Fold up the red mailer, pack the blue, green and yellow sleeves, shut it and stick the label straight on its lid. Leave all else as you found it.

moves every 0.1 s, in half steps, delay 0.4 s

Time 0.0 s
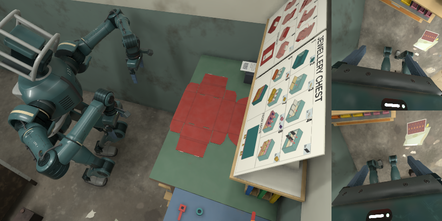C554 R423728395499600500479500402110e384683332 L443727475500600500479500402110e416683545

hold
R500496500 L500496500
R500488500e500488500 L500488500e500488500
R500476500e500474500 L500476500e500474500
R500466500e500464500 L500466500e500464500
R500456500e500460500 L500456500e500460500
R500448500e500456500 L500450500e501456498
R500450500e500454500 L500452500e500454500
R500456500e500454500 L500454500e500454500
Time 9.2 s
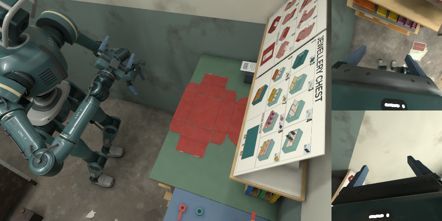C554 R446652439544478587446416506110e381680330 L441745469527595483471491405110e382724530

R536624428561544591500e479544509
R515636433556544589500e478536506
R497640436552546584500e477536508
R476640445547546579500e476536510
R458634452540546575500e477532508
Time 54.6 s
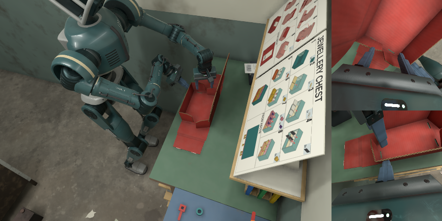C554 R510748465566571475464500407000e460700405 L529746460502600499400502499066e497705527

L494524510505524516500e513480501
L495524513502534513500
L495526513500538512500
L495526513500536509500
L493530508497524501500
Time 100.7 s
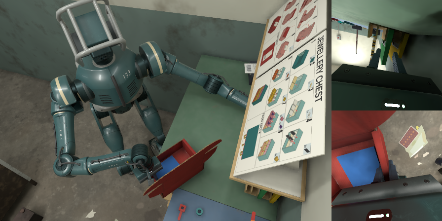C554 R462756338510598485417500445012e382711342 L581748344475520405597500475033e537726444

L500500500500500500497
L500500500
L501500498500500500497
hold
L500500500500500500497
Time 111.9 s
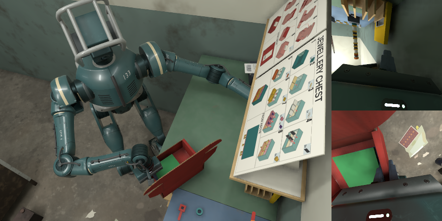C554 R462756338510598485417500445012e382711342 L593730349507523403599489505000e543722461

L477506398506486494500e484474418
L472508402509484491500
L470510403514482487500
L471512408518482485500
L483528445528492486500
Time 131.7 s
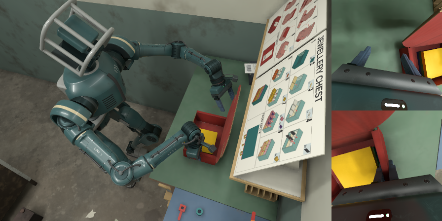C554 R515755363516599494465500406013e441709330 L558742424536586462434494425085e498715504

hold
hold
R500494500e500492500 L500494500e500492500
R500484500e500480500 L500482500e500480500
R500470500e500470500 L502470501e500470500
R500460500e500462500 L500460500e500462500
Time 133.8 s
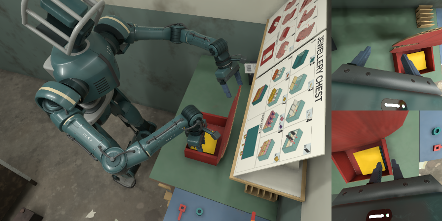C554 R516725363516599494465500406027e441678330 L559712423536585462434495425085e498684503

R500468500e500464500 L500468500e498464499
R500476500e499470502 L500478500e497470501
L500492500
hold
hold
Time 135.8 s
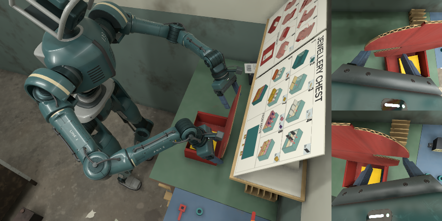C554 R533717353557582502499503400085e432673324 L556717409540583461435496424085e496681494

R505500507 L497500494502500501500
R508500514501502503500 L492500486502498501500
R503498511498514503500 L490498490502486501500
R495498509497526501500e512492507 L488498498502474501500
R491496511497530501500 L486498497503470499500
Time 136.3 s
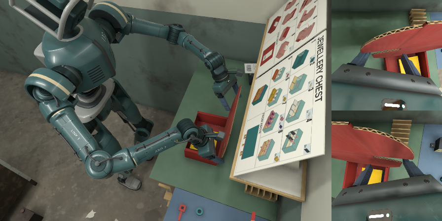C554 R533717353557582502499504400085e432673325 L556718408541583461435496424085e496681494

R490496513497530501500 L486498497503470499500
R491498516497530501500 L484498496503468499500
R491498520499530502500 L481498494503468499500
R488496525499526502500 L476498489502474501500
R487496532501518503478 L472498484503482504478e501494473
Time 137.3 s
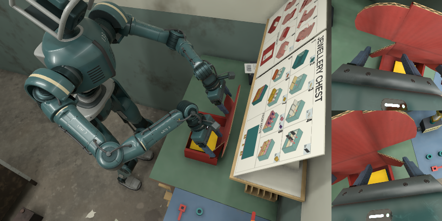C554 R529717359547585476457498410080e440672332 L548717406551585487473502404080e496681483

R491502520516498532460 L481500489508502534460
R494502510510500519461 L489500496504500521460
R496500500 L497500505
R497500494 L500498509
R496500491 L502498508
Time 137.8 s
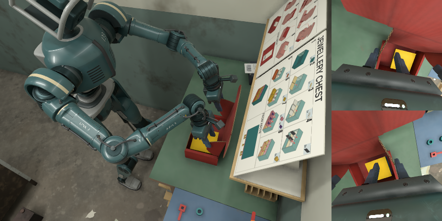C554 R524717365523597488458499409034e446670338 L541717405524597494472501404035e497678475

L503500504
L502500501500500500500
hold
hold
hold
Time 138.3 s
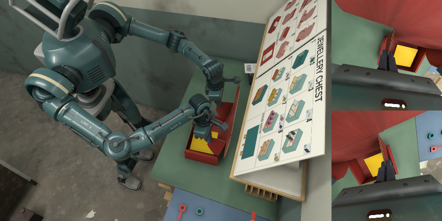C554 R523717364518598491458499409002e446670338 L540717407519598495472501404003e497678475

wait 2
L501498498
hold
L500498500
hold
R497502501499500497500 L497500501499500497500
R484512505491500479500 L484510507494500478500
R465522510486500460500 L467520514487498458500
R456530512482500451500e434538445 L458526518484498450500
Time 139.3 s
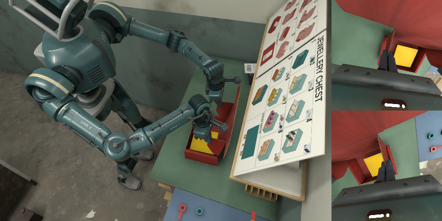C554 R523717364518598491458499409002e445670338 L540717407519598495471501404002e497677475

R458534513483500449500e438538459 L461530517484498447500
R462542511483500449500e442546472 L464538514484500447500
R466544511483502449500e448552487 L469542515484498447500
R470546508484502447500e453556499 L473544512484498447500
R476546507484502447500 L477546512482498446500
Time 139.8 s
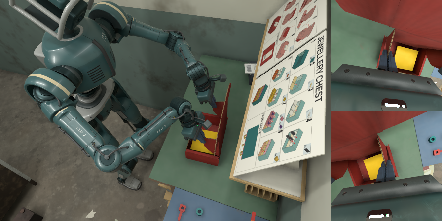C554 R516722366547586481459502409002e432678327 L533721409548587485472499404002e492689492

R481548505484500447500 L483548509484496447500
R486548504484500450500 L488548509485496448518e460542505
R491532504489500466500 L494534506490498465500
hold
hold
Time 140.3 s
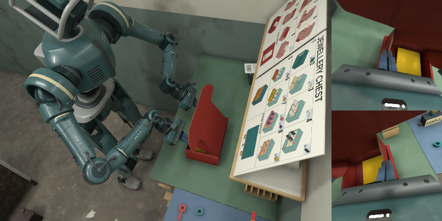C554 R507734369581550469461507408002e419694327 L524733412582550472470496405002e481702503

L497498501502498501535
L477492508503500502500
L454482518504502505540
L433468526508504511540
L422456530511504518540e500490525
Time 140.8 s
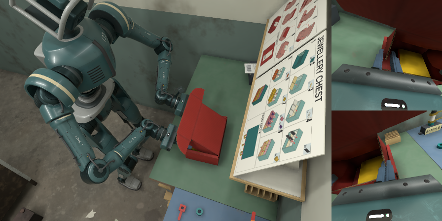C554 R506739370589531467463509408002e416699329 L522738413590531470470497405025e478705503

L425438527511502525532e509486512
L444422519510500526500e516486495
L467408509511500529500e530480475
L490400501509500528510
L522410494514500528500
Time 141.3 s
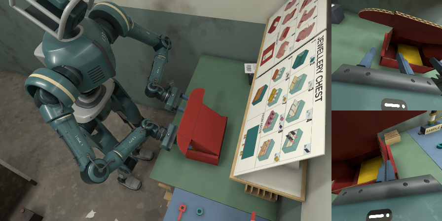C554 R506739370589531467463508408002e416698329 L506730419586542470468499405070e477704508

L549428491520498530500
L574464491524498532500
L589506492526498531500
L588534494527498529500e523468472
L576546495525496525500
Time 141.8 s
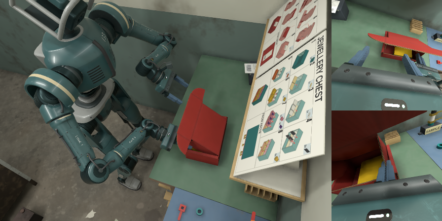C554 R506739370589531467463508408002e416699329 L504706420571566477468502405093e487696498

L550556496516496520500
R500500500501500498518 L522560498510498515500
L506542501505500507500
hold
hold
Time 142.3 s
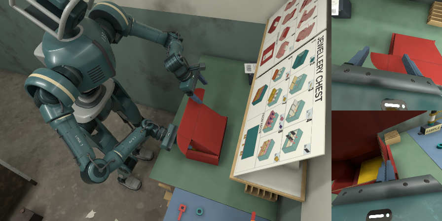C554 R506739370589531467463508408002e416698329 L526711418551586498469516406093e492690490

R497500501500500500535
R481492505499498502500
R459484512497496505540e488492484
R437476515493494512540e481486476
R422468516493492517540e474482472
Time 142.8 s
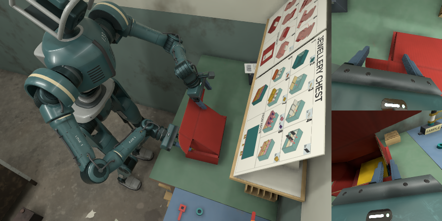C554 R506739370589531467463509408024e416699329 L528718418546589500468517407093e491691489

R416468519497494521532e473484474 L500500500
R414470523502496522500e478490483
R415472526504498521500e481496489
R417474525505500519500e484502496 L497504501501500503500
R447478514507502520500 L483534506503498511500
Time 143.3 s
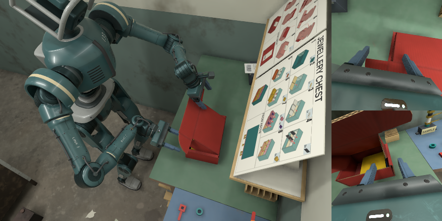C554 R491733373587538470467502406069e410695323 L528718418547589500468517407093e491691489

R479484504508502523500 L465568513507496520500
R498486499506500522500 L464584512509490525500
R501486498506500522500 L472582509508482527500
R501486498508500523500 L476562505503470515500
R500486500508500523500 L479542504497456501500
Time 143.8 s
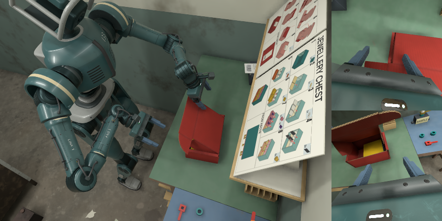C554 R472726379578556474468500405088e408694321 L525723419542591502468517407093e489694489

R498486499506500522500 L478530502494450494500e481524489
R502488497506500522514e519478495 L478526502494450494500e481522489
R530504487505502528500 L487518502496468495500
R561524477503504536500
R574536475503504540500 L502506501
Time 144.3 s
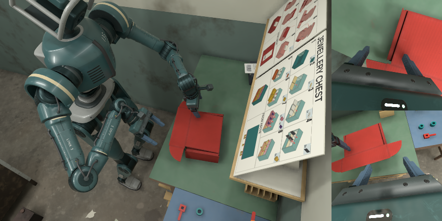C554 R471723378565573478468500405088e412690320 L517739421527596512493514401093e484701486

R574540475503502540500 L502506501502500501500
R557554479500502532500
R537568487500502521500
R517550494
R505520498
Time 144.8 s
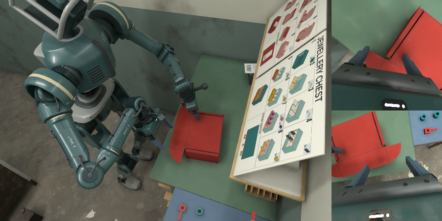C554 R484727374539590479467493406102e423686324 L515742422527595514512511401093e482703485

R500502500500500500500
hold
R501502498500498500500 L502504501503500499508
R504508497501494498500 L499506502502492501500
R504512497502492497500 L495506502499484502500
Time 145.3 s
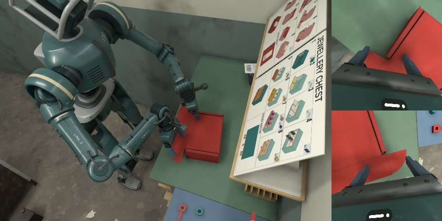C554 R491738371526594479468489406102e426688327 L515742422527595514512511401093e482703485

R506516497500490496500 L492506502498480503500
R506516497502490497500e491496491 L492508502498478503500
R504516497517492503500 L495512504486486504500
R503516499532496509497 L500520504471494502500
R503518502541498509500 L502524501462498502497
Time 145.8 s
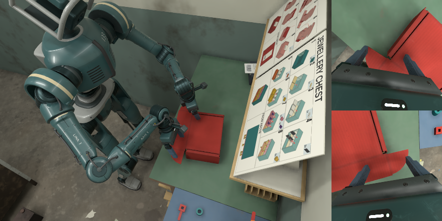C554 R492740371529594482473490404102e424688326 L514742422525596514522509403101e480705485

R502520505544498504494 L501526498458496502494
R501520507545496502500 L500524496456494501500
R503520511543494501484 L499522493459492500489
R507512513535494503500 L499516490471486502500e472514530
R506504517524494506500 L497512489485480506500
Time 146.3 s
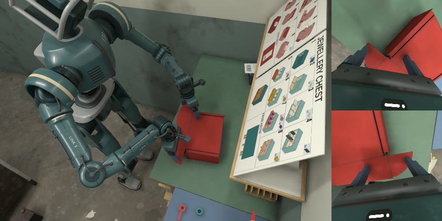C554 R492745371526596510477516404093e417689322 L513745421522597488530482406095e474710495

R505504516523494504500 L498510492489484503500
R503508511528496499500 L499512493487492499500
R503510504527498497500 L500512496489496499500
R501508503521500496500 L500510496495496497500
R502504501512500495500 L501508498498498499500
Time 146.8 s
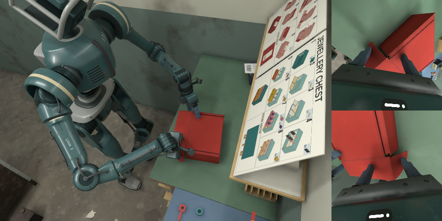C554 R493747375521589540481544412077e414692322 L512748419524591466542459419084e466714503

L501506498500500500500
hold
hold
R500502500501500498500 L502508497496498495500
R502502501504500497500 L500510496491492492500
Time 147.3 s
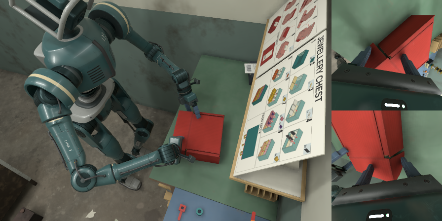C554 R494749375523581554483558420077e410694323 L512748418527588460544452424084e463716505

R502504501505500498500 L498512495486490492500
R502504501505500496500 L501512494486492492500
R502504501503500490500 L501512494485494489500
R503504499502500488500 L503514495484496487500
R502508501501500489500 L502512497487500490500
R503514502500500491497 L504510497494504494500
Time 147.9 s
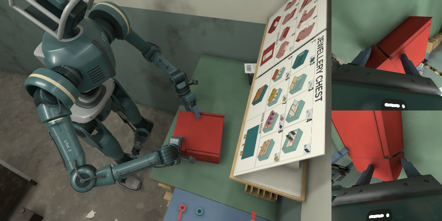C554 R494749375524579556484560422077e409695323 L512749418534582454545443431084e457718508

R502512501498500495509
hold
hold
R500508500
hold
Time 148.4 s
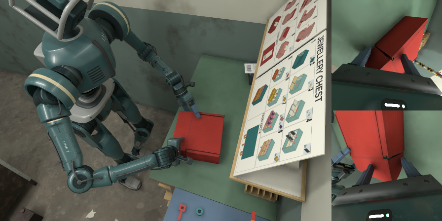C554 R494750376532575557490563423075e406697323 L512751417542572445540431440084e452719511

hold
R500510500502500501500
R502512501504500500500
L500506500502500501500
L501508498500498500500
R500510500497500501500 L501508498500498500500
L501508498500498500500
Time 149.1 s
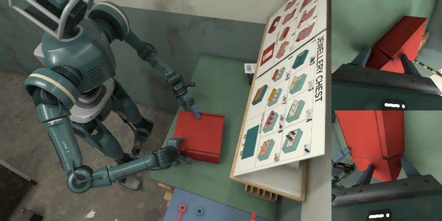C554 R494750375533574558490564424077e405697323 L512751417541572445540431440085e452719511

L501508498500496500500
L501508498501496498500
L501508498501496498500
L501508498500496500500
L501508498500496500500
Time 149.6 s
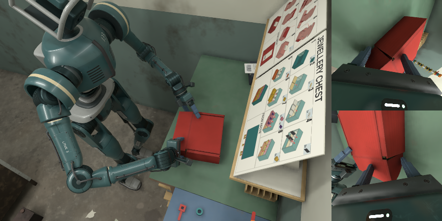C554 R494750376533573559491565425077e405697323 L512751416543571444541429442085e450720511

hold
R501508498490500497500 L502506501506510506500
R502508497482502492500 L503502504515522511500
R502508497479504493500 L503500506519522511500e558474507
R502510497480504495500 L502500505519516511500
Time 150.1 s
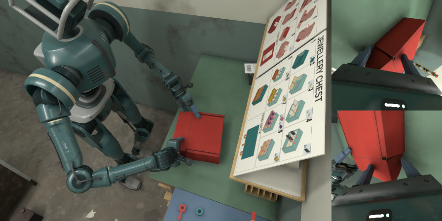C554 R494751376533573559491565424076e405697323 L512751416547569445541427445085e448721510

R502510497480504495500e503492495 L502500505519514511500
R502512497481504496500e505492496 L502500505519514511500
R502512497487502499500
hold
hold
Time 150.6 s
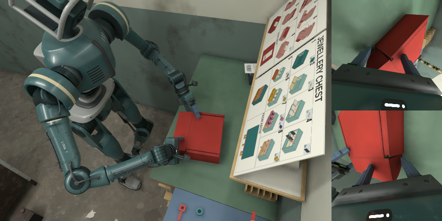C554 R494750375540578549494555417076e404695321 L512750417534578448538438431084e460716511

R502516501509500509500 L501510498493494496500
R500516504522496514500 L500514496483488490500
R500514504521496512500 L500514496484486488500
R501510503514498508500 L500512496487488490500
R499508502509500505500 L499510497494492494500
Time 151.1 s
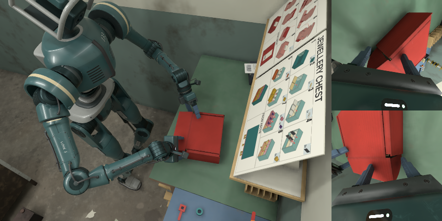C554 R494749375541579545494552415076e404695321 L513749418529582451537443427084e461715511

hold
R500506500500500500500 L500508500502500501500
hold
hold
R500508500497500501500
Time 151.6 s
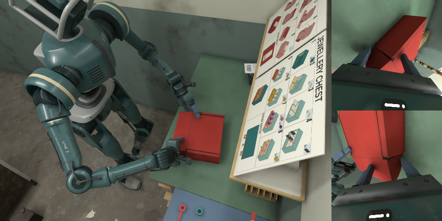C554 R494750376534573559492565424076e405696322 L512751416542571444539430440085e452718512

R501510498497500498500 L500508500503500499500
R503512499495500493500 L500508500501498498500
R503512499494500490500
hold
hold
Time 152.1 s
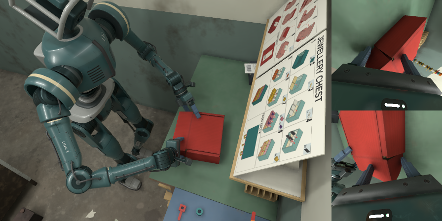C554 R495751376535573559493565424077e405696322 L512751416542571443539429441085e452719512

R501508498489502499500 L501504503509508505500
R500508496481504496500 L500502504514514508500
R500506496480504495500 L502502505517514510500
R502508497480504495500 L502502505519512511500
R502508497482504495500 L502500505519512511500
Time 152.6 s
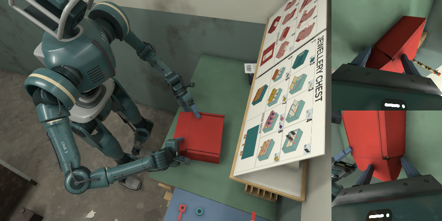C554 R495751375540573556496562422076e403697322 L512751416542571443539430440085e452718512

R501510498488504498500 L500502504
R501510498 L499504502506504501500
hold
hold
R500502500500500500500 L500502500500500500500
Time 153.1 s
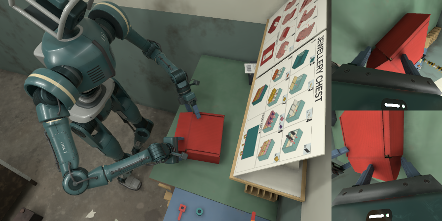C554 R495750375546577544497551414076e402696321 L513750418531581449537441429085e460715511

hold
hold
hold
hold
R503512499493502501500 L501504503506504501500
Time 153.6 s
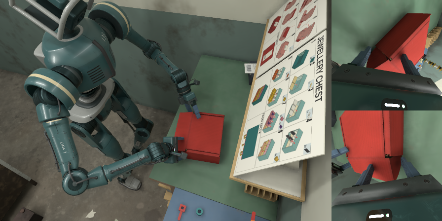C554 R495750375546577545497552414076e402695320 L513750418531580449538441429084e460715511

R504516497489502499500 L500508504511508504500
R504516497488502493500
R504514497489502487500
R504514497489504482500
R506512497487504482500 L499512502
R506512497487504482500
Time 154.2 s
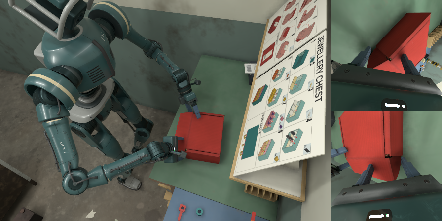C554 R495751374549577541498548412076e402696321 L513749418529583451536444425085e462714510

R506512497489502482500
R505512496489502482500
R505510496486504483500
R505512496486504483500
R505512496487504482500
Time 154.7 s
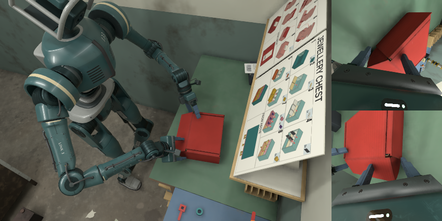C554 R496751374563569534504541409076e396699322 L513749418529582451536443426085e462714510

R505512496489504482500
R502506497488504484490 L499514502
R492476498488504498500
R483448497490506510500
R499448502490508517500 L498512503
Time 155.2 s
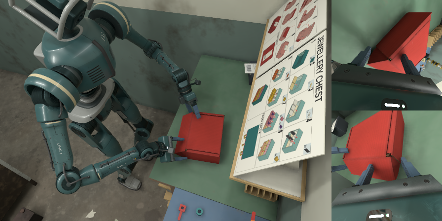C554 R497751374576559527509532406076e390704326 L513749418529582451536443426085e462714510

R517470507490508522500
R526480510491510525500
R525482509491510525500
R524482511491508525500
R524484511491508525500e573488518
